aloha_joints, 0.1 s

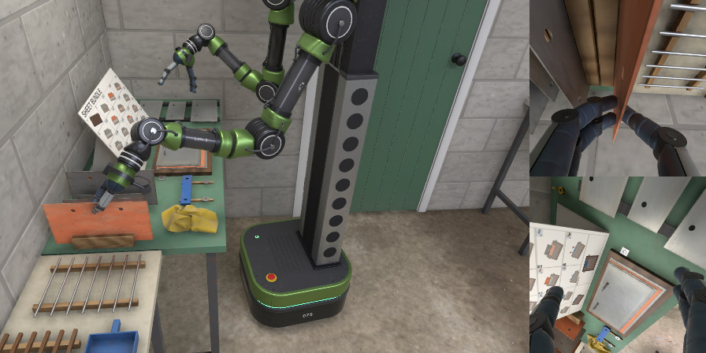R joints 34 -3 131 51 -87 143, 468 -319 990, 31 24 -92, -86 -33 -38, 126, tips 0 -75 145, 12 74 146, -12 74 147. L joints 11 22 88 -32 -64 -94, 728 376 936, 61 -5 -79, 14 99 4, 0, tips 0 8 146, 12 -8 147, -12 -7 147. Torso joints 622. Base. Camera 536 1246 1583, -24 -80 -56, -97 25 5
[0.192, 0.376, 1.542, -0.558, -1.126, -1.635, 0.00, 0.000, 0.008, 0.146, 0.012, -0.008, 0.147, -0.012, -0.007, 0.147, 0.600, -0.057, 2.294, 0.890, -1.515, 2.494, 1.00, 0.000, -0.075, 0.145, 0.012, 0.074, 0.146, -0.012, 0.074, 0.147, 0.622, 0.000, 0.000, 0.000]

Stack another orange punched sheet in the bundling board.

[0.192, 0.385, 1.571, -0.549, -1.157, -1.657, 0.00, 0.000, -0.022, 0.125, 0.012, 0.016, 0.132, -0.012, 0.018, 0.132, 0.602, -0.058, 2.295, 0.892, -1.516, 2.493, 1.00, 0.000, -0.076, 0.145, 0.012, 0.074, 0.147, -0.012, 0.075, 0.146, 0.622, 0.000, 0.000, 0.000]
